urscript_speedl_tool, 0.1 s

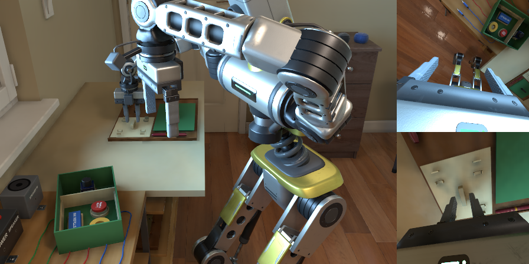R -265 653 1374, 0 100 0, 100 0 -1, 30. L -78 330 696, 0 100 0, -43 0 90, 110. Base. Camera 698, -1 46 89, 100 2 0

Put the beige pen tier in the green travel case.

speedl(in_tool([0.002, 0.000, 0.050, 0.00, 0.00, 0.00]), a=5) # right
rq_move(185) # right
speedl(in_tool([0.000, 0.000, 0.000, 0.00, 0.00, 0.00]), a=5) # left
rq_move(0) # left
set_base([0.000, 0.000, 0.00])
